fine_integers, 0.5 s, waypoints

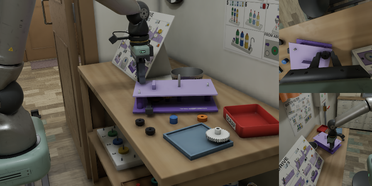R 487 27 880, 0 0 -100, 18 98 0, 36. Base. Camera 128 -935 1214, 32 88 -35, 93 -36 -5
48690,2741,87977,2791,31287,-3,3598,0,0,0

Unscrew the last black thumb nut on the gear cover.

48727,2693,87955,19761,24422,8,3598,-1,48,0
